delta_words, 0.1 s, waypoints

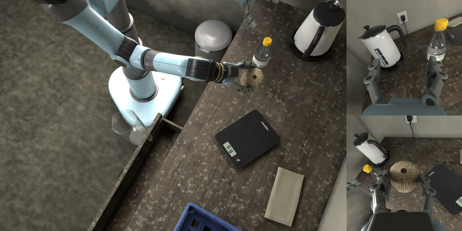R 211 983 502, 82 56 12, -4 27 -96, 67. L 314 1044 816, 71 29 -64, -70 28 -66, 104. Camera 2099, -6 93 35, 100 7 0

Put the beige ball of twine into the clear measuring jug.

R left 50 down 16 near 7 tipaway 3 cw 6 tipleft 2 close 10 L down 1 tipaway 0
